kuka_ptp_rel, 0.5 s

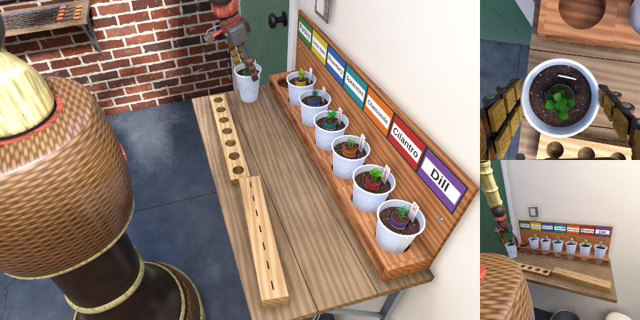R joints -17 35 35 79 -20 17 42, 681 169 115, 26 -3 -97, -11 -99 0, 88. Torso joints 419. Base. Camera 169 -741 722, 32 64 -70, 86 -50 -6

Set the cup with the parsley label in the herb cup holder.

PTP_REL {A1 1.42, A2 -2.19, A3 -3.58, A4 1.30, A5 6.48, A6 3.65, A7 -8.86}
GRIP(83.2)
